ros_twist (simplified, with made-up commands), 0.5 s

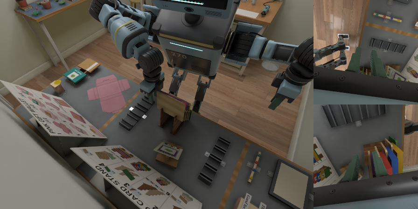R 460 -38 198, 0 0 -100, -99 16 0, 30. L 380 408 300, 0 0 -100, 99 -16 0, 22. Base. Camera 890 211 785, -54 -29 -79, -44 90 -3

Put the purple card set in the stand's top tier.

right_twist: {linear: {x: 0.004, y: 0.031, z: 0.000}, angular: {x: 0.00, y: 0.00, z: 0.00}}
right_gripper: {position: 0.030}
left_twist: {linear: {x: 0.000, y: 0.000, z: 0.000}, angular: {x: 0.00, y: 0.00, z: 0.00}}
left_gripper: {position: 0.022}
cmd_vel: {linear: {x: 0.000, y: 0.000}, angular: {z: 0.000}}
